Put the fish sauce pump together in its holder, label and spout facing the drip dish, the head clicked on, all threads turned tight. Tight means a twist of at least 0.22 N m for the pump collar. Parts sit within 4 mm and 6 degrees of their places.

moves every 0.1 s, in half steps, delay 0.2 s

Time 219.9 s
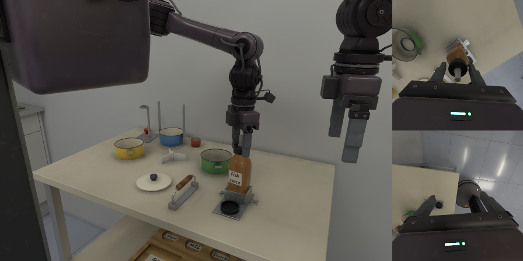C519 R564546359500600500473500404110e551458290 L532579430500600500529500404049e469485461

hold
L496498500502504499494
L496498500502528499500
L497498502500558500500
L498498501500582500500e513474490
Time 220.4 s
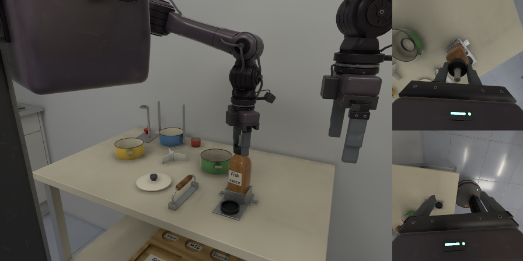C519 R564546359500600500473500404110e551458290 L532579430500600500528500404043e469485461

L497498499502598499500
L497498499502602499500
L497498499500604500500
L496498500500606500500e514468488
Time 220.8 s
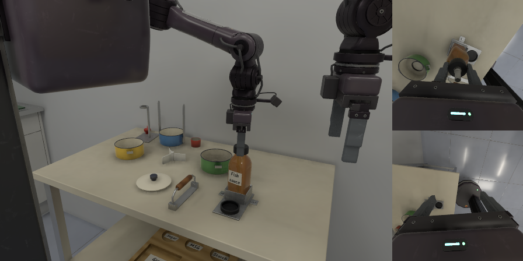C519 R564546359500600500473500404110e551457290 L532579430500600500471500404043e471481460

L496498500500606500500
L496498500500604500500
L495498499500604500500e513466483
L495498499500604500500
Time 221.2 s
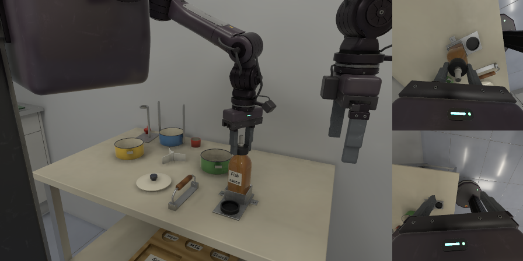C519 R564546360500600500473500404110e551458290 L532579430500600500416500446043e473474458

L495498499500604500500
L495498499500604500500e508488486
L495498499500606500500e505500493
L495498499500606500500e502504499
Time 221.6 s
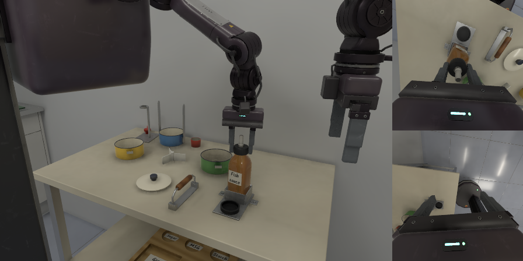C519 R564546360500600500473500404110e551458290 L532580430500600500403500523043e475467455

L493498500500604500500e502500496
L493498500500604500500e502504496
L493498500500602500500e502506499
L493498500500590500500e502506499
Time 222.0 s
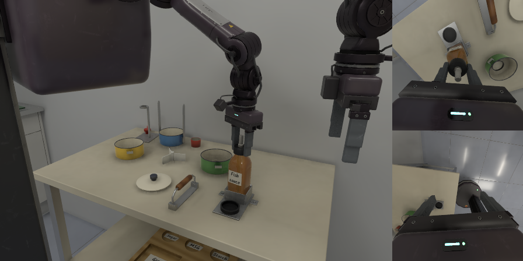C519 R564546359500600500473500404110e551458290 L532580430500600500458500591043e475466454

L494498501500572500500e502508496
L494498501500544500500
L498498501500518500500
hold
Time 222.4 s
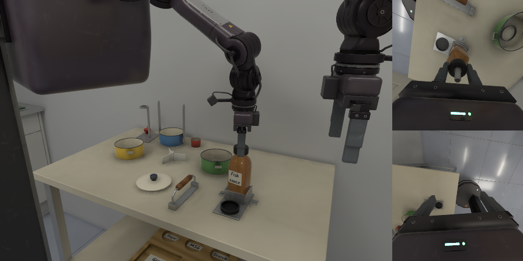C519 R564546359500600500473500404110e551458290 L532580430500600500522500598044e475466455

hold
L497498499500484500500
L497498499500466500500
L498500501500472500500
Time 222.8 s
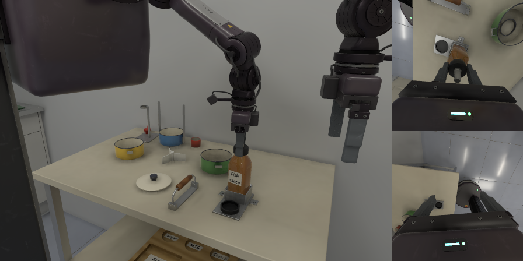C519 R564546359500600500473500404110e551458290 L532580430500600500527500596043e475467455

L497500502500490500515
hold
hold
hold
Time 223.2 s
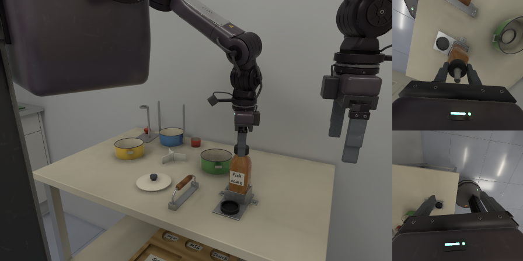C519 R564546359500600500473500404110e551458290 L532580430500600500511500599043e475468455

hold
hold
hold
hold
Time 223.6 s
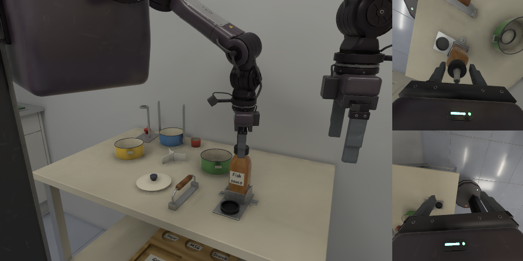C519 R564546359500600500473500404110e551458290 L532580430499600500511500599058e475468455

L497478499
L497454499
L496432500
L496422500
L496432500
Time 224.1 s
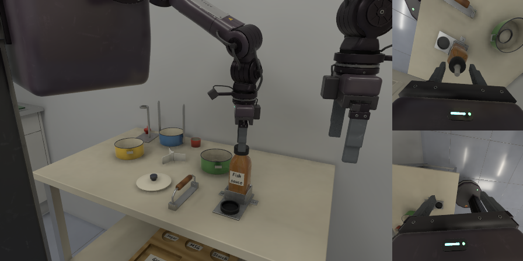C519 R564546359500600500473500404110e551458290 L532573430500600500511500599058e474465456

L496452500
L497476499500500500500
hold
hold
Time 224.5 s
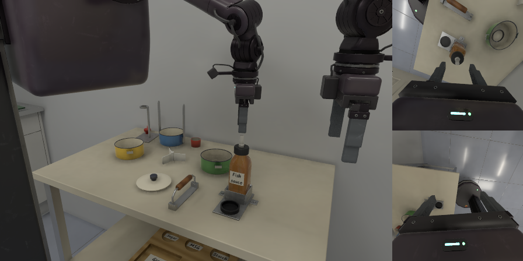C519 R564546359500600500473500404110e551458290 L531561430500600500511500599058e471457458

L496498500
B500501499
L496498500 B500505492
B501514478
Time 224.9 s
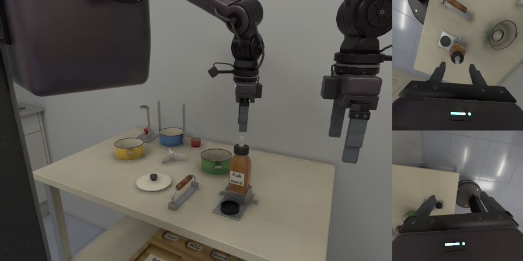C519 R564546359500600500473500404110e551458290 L532560430500600500511500599058e471456458

B503524462
B504533449
B505539440
B506543434
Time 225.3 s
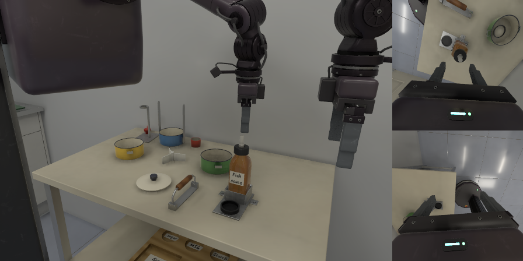C519 R559546354500600500465500406110e543458287 L533560427500600500519500598058e473456460

B507544432
B506543433
B505539439
B505534447
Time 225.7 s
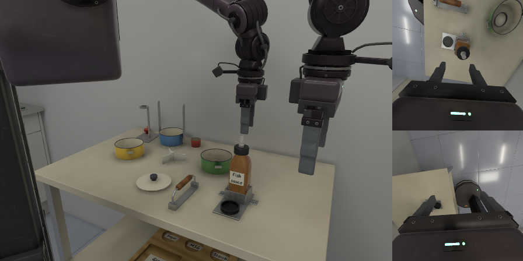C519 R545546347500600500446500416110e516458284 L534560424500600500539500592058e483456467

B504526459
B502516473
B500507488
hold
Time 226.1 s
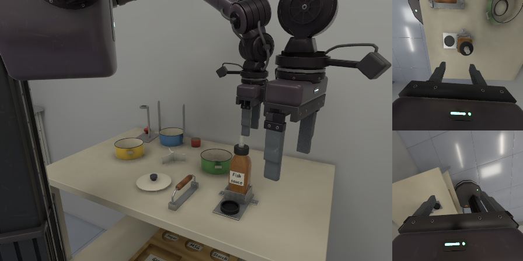C519 R535546343500600500434500425110e494459285 L536560420500600500552500585058e492456470

hold
hold
hold
hold
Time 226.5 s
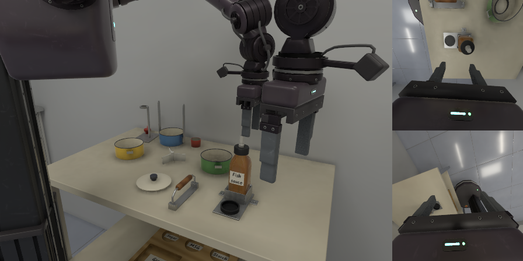C519 R534546342500600500434500425110e491459285 L536560419500600500553500585058e493456471

L486498520499492498497
L477496532499482498500
L467496547499474498500
L459496561499468498500
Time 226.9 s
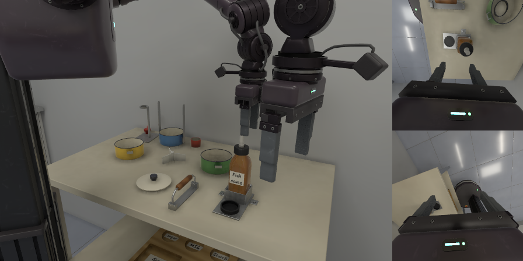C519 R534546342500600500434500425110e492458285 L534560422501600500549500587058e492456473

L455494566496464498500
L456494565496464498500
L458496566497464499500
L456496567497462499500
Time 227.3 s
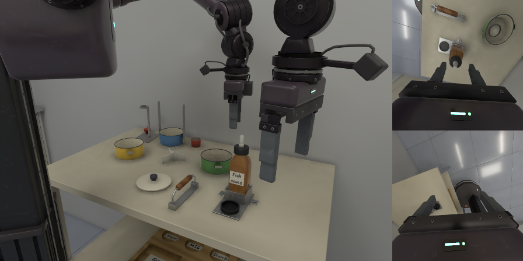C519 R534546342500600500434500425110e492458285 L526559435503600498526501597055e487456488

L455494566497464499500e453498559
L456494565497464499500
L458496566497464499500
L456496567497464499500
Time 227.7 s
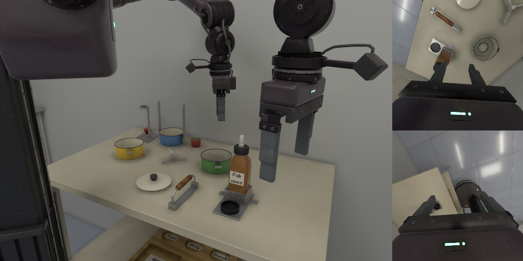C519 R534546342500600500434500425110e491458285 L517558449504600497498503600055e477456504

L456496567497464499500
L458496566496464498500
L458496566495464499500
L456494565496464500500e423506538
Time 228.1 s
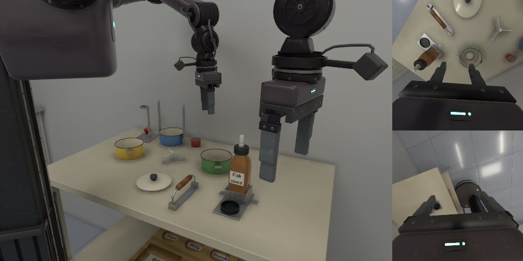C519 R534546342500600500434500425110e491459285 L508558464506600496470506595055e462458517

L455496566496464500500
L458494566496464500500
L458494566496464500500
L458496566497464499500
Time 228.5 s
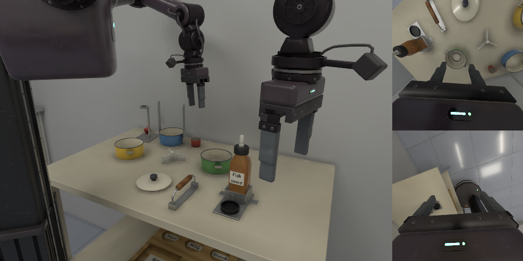C519 R534546342500600500434500425110e491459285 L498557478508599494445510583055e443460526

L456496565497464499500
L456496565496464500500
L456496565494464501500
L458496564494464501500
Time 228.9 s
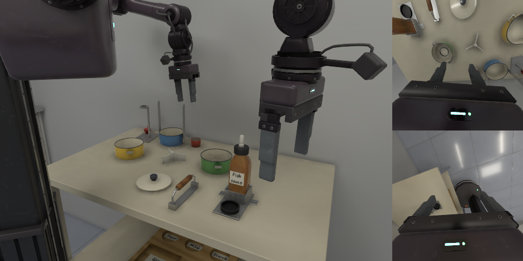C519 R534546342500600500434500425110e492459285 L489556493510599493424512564055e422467531

L458494564496464500500
L458494564496464500500
L458496564494464501500e444518484
L458496564494464501500e451508482
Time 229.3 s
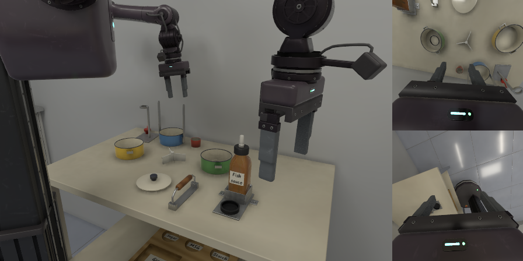C519 R534546342500600500434500425110e492459285 L480555507512599492409515540055e403475528

L456496565494464501500e455500482
L456494565494464501500e460492484
L458494564494464501500e470484488
L458496564494464501500e475486489
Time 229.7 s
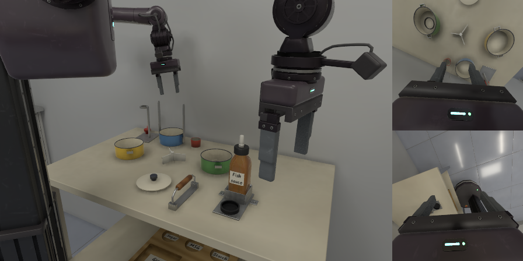C519 R534546342500600500434500425110e492458285 L471554522514598490402515512055e390478524

L458494564494464501500e477484488
Re504498502 L457494562494466501500e483478491
L457496562492466502500e490476494
L458496564492464502500e494474497
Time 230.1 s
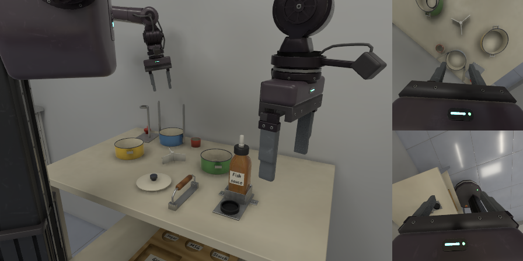C519 R534546343500600500434500425110e492458285 L462553537516598489402514484055e383474520

L458494564492464502500e502474499
L458494564492464502500e505474501
L459496561494464501500e508478502
R498500497 L457500562492466502500e513482506
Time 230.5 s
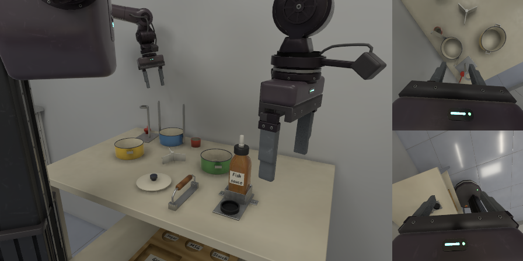C519 R534546342500600500434500425110e492459285 L454552549518598487409511460055e381469519

L458508564492466502500e520492511
L457520562493464504500
L459538561493466504500
L463556556492468502500
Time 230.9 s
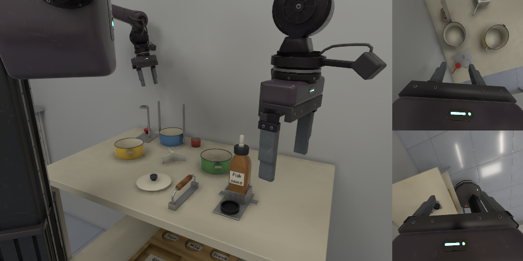C519 R534546342500600500434500425110e492458285 L444554566520597486425505434055e384465520

L471578542494476501500
L481594527498484501500
L488602511
L496602500500498500500
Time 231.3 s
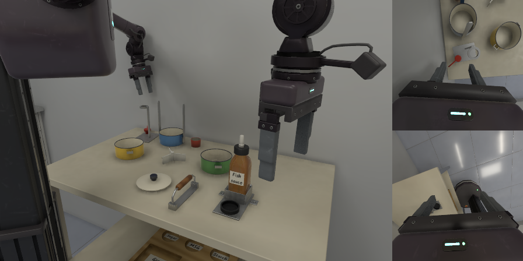C519 R534546343500600500434500425110e492458285 L437568577521596484441500419055e392469525

L500602496
L500598496
L498578497
L498554497
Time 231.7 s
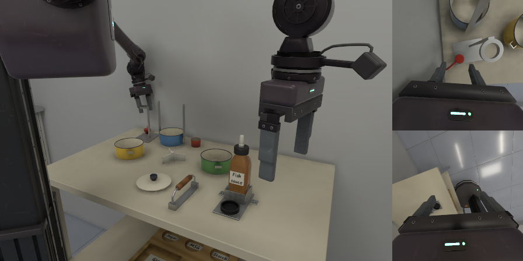C519 R534546342500600500434500425110e492458285 L436592578521596484443499418055e402476528

L498526497
L500506496
hold
hold
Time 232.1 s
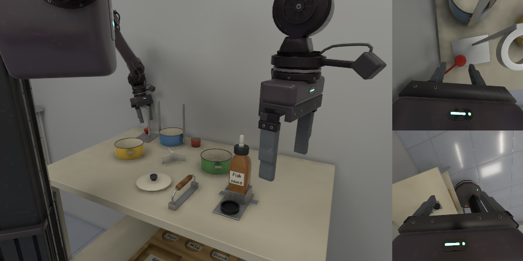C519 R534546343500600500434500425110e492459285 L436602578521596484443499418055e409482529

hold
L499498498
hold
hold
hold
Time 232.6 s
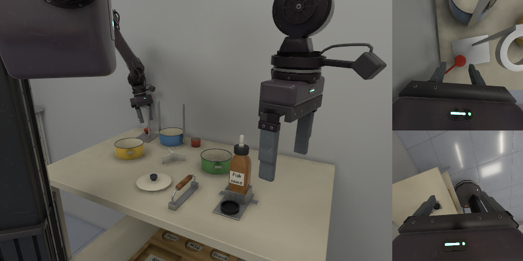C519 R534546342500600500434500425110e492458285 L436602578522596484443500418055e409482529

hold
L500496496
L500496493
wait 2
L498498497
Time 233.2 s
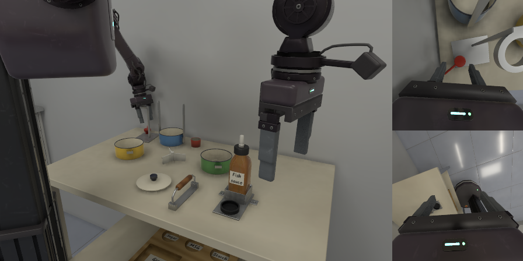C519 R534546342500600500434500425110e492458285 L436602577522596484443500418055e408482529

hold
L498500497
L497512490500496500500
L496528486500494500500
L499540487
L505546488
L506540490
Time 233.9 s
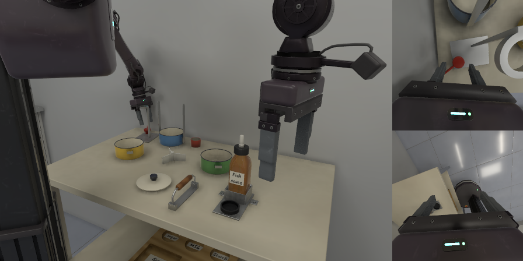C519 R534546342500600500434500425110e492458285 L436605576522596485445499417055e409483529

L505528493
L502512496
L500502496
hold
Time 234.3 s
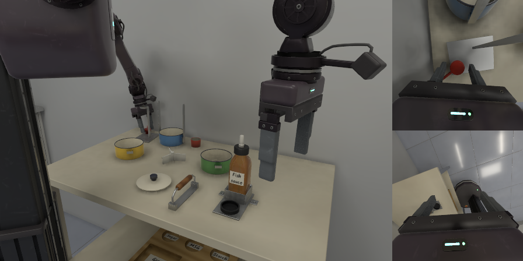C519 R534546343500600500434500425110e492458285 L437614574522596485445499416055e413490528

L499498498502500499461
hold
hold
hold
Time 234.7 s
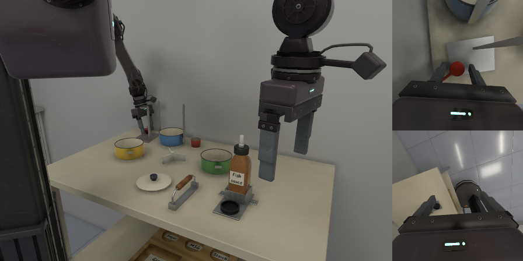C519 R534546342500600500434500425110e492458285 L437615574522596485445500417055e413490528

hold
hold
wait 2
L497478499
L494454501
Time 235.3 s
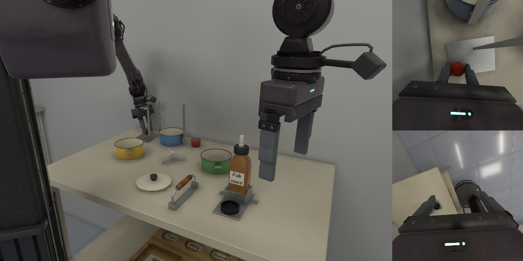C519 R534546342500600500434500425110e492458285 L437615574522596485445500417034e413490528

L487430505
L481410507
L484396505498500501500
L491390501
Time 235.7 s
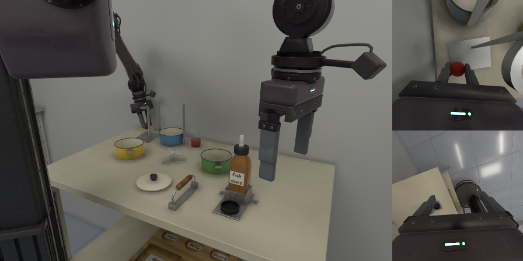C519 R534546343500600500434500425110e492458285 L436606575522596486445500416034e408483529

L496388498e450464485
L500390496500502500500e452474481
L509394483502510499500
L518404471504520500500
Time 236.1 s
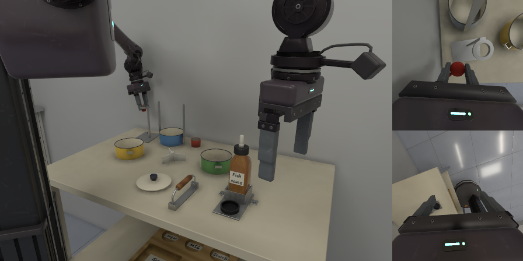C519 R534546342500600500434500425110e492459285 L434582576522597486445500416034e396471526

L525426460509528499500
L529448451511534498500
L533466449511536498500
L533478449511536498500
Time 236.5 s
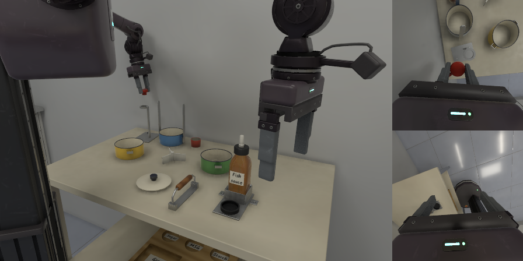C519 R534546342500600500434500425110e492459285 L438562571520597487434504425034e386465521

L533486449511536498500
L533490449511536498500
L533494449509536499500
L532498447509536499500
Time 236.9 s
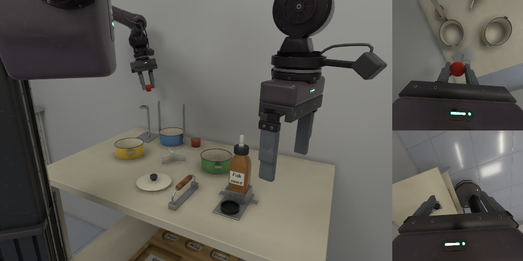C519 R534546342500600500434500425110e492459285 L445557560518598490416510446034e382462519

L532498447509536499500
L532498447509536499500
L533498449509536499500e508508507
L533500449509536499500e509512508
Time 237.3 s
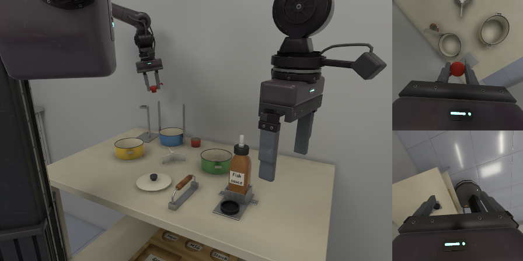C519 R534546342500600500434500425110e492459285 L452556549516598493405513473034e382461518

L531500450509536499500
L531498450510536501500
L530498448508536502500
L530498448508536502500
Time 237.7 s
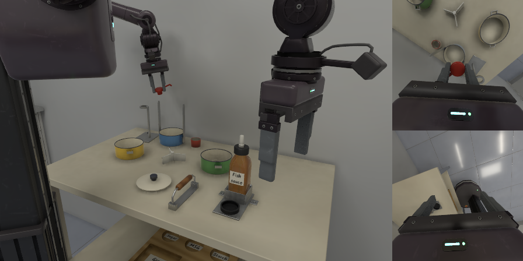C519 R534546342500600500434500425110e492459285 L460556538514599496401514501034e383462520

L533498449508536502500
L531498450508536502500
L531498450506536503500
L531500450506536503500
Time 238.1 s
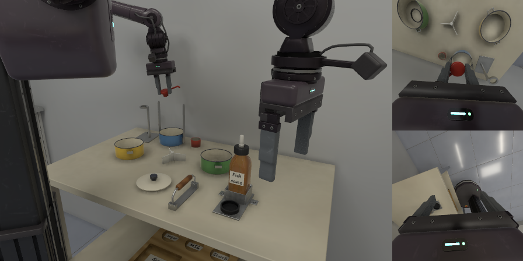C519 R534546342500600500434500425110e492459285 L467556527511599499405511530034e389465523

L531500450508536502500
L530498448508536502500
L530498448506536503500
L531498450506536503500
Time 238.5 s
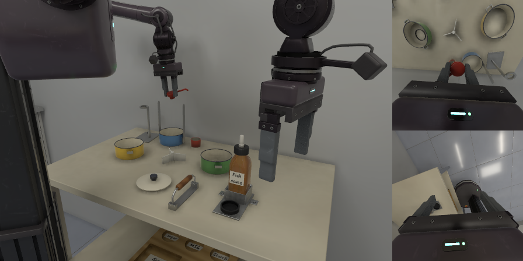C519 R534546342500600500434500425110e492459285 L475556516509600502417507556034e398470527

L528498453505534504500
L526500457505530504500e563516510
L526500457505530504500e571494507
L528498453506534503500e578484503
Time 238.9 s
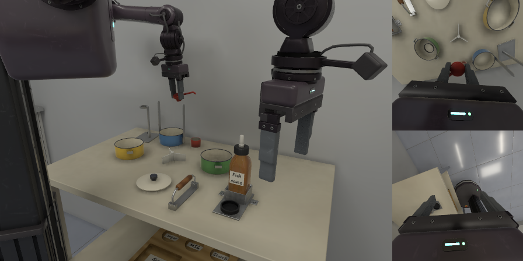C519 R534546342500600500434500425110e492459285 L482556505507600504435502576034e410477530

L529498451507536505500e582482501
L529498451506536506500e585482495
Re505496504 L531498450504536507500e585482488
Re505498504 L533498449503536505500e587476482
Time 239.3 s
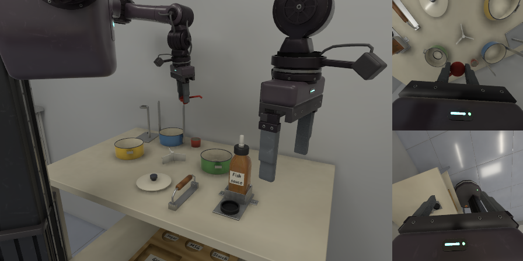C519 R534546342500600500434500425110e492459285 L489556495505600507457496590034e427474531

L531498450505536504500e584468474
L529498451506538506500e582464471
L531498450504538507500e582460462
L530498448504536507500e580454454
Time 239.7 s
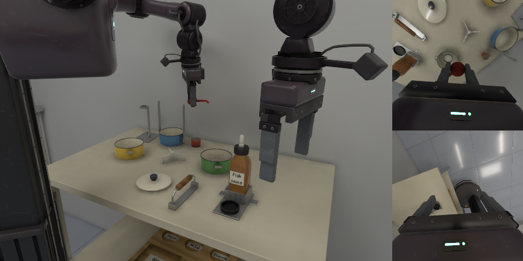C519 R534546342500600500434500425110e492459285 L495556485503600509481491598034e445469527

L529498451504536507500e574454448
L531496450502536508500e570452441
L531498450502536508500e566454434
L530498452502536508500e558468436
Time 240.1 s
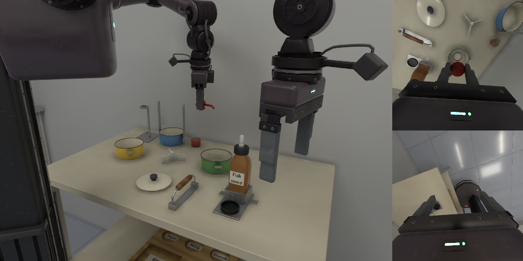C519 R534546342500600500434500425110e491459285 L503556472500599513514487598034e462459517

L530498452502536508500
L529498451502536508500
L529498451502536508500
L530498452502536508500
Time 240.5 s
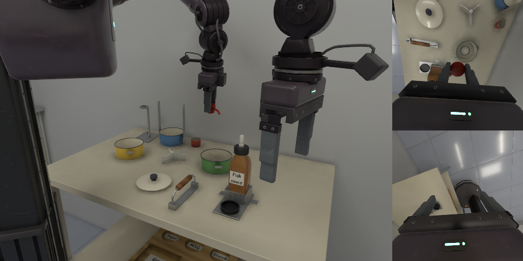C519 R534546342500600500434500425110e491459285 L511556461498599516541486590034e475452503

L528498453502536508500
L530498452501536509500
L530498452501536509500
L530500452501536509500
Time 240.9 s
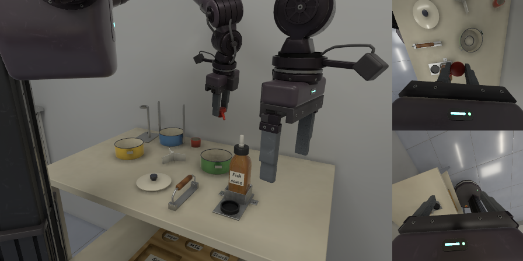C519 R534546342500600500434500425110e491459285 L518556450496598519565488575034e484451490

L530500452502536511500
L530498452502536511500
L527502454501532509500
L524508461501528509500
